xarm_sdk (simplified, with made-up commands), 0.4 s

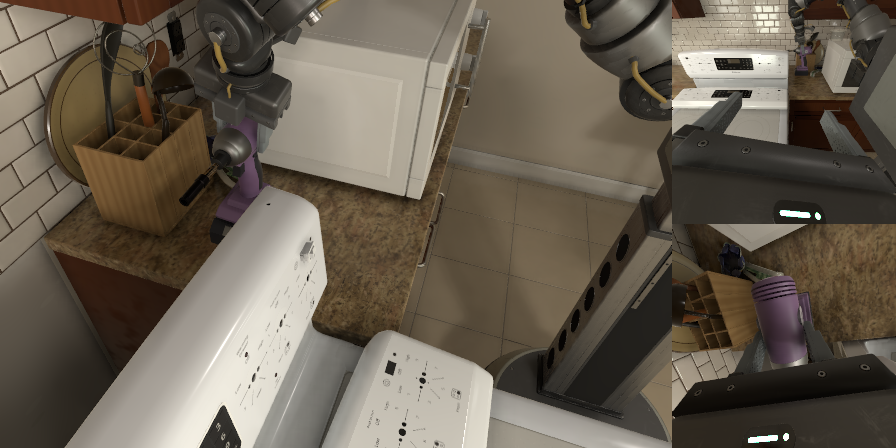R 259 -788 237, -28 -24 -93, 0 97 -26, 51. L 381 66 362, 3 -98 -18, -97 1 -23, 110. Camera 771 -491 621, -69 -21 -69, -32 95 3
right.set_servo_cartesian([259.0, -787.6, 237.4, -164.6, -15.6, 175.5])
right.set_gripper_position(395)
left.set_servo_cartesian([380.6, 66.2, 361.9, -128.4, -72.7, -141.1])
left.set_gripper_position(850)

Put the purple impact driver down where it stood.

right.set_servo_cartesian([221.5, -770.3, 239.5, -163.3, -14.9, 156.6])
right.set_gripper_position(320)
left.set_servo_cartesian([380.0, 68.8, 362.1, -128.1, -72.8, -141.4])
